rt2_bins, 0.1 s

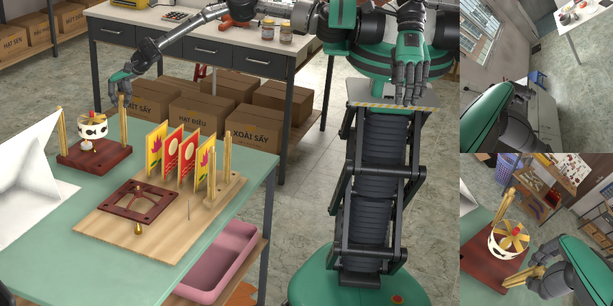R 73 -877 191, 1 0 -100, -30 -95 0, 13, tips 15 31 125, 24 60 126, 7 59 126, -10 42 56, -22 42 51. L 488 -92 483, 0 0 -100, -100 0 0, 96, tips 15 12 123, 21 -106 124, 4 -106 125, -13 -107 122, -28 -104 102. Base. Camera 1836 -378 1056, -86 -7 -50, -10 99 3

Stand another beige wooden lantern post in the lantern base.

0 128 128 125 128 128 128 254 128 128 128 128 128 128 128 128 128 128 128 128 128 128 128 128 128 128 128 128 128 0 128 128 128 128 128 128 128 128 128 128 128 128 128 128 128 128 128 128
